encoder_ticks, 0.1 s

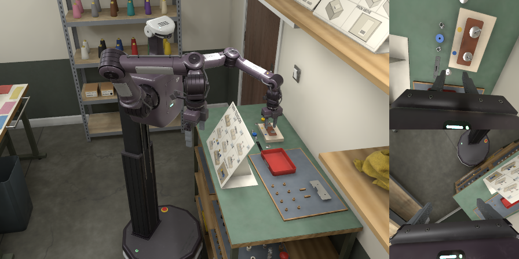R joints -1 146 17 104 -84 58 116, 395 -348 497, 0 0 -100, 0 100 0, 110. L joints 89 55 -107 69 -72 5 53, 536 423 114, 0 0 -100, 79 61 1, 40. Torso joints 842. Base. Camera 830 -1355 1238, -33 77 -55, 92 39 -1
2039,3714,2239,3227,1092,2704,3373,110,3055,2671,831,2833,1225,2108,2647,40,842,0,0,2048

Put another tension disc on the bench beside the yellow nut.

2039,3714,2239,3228,1092,2703,3374,110,3056,2706,827,2789,1223,2125,2607,40,842,0,0,2048
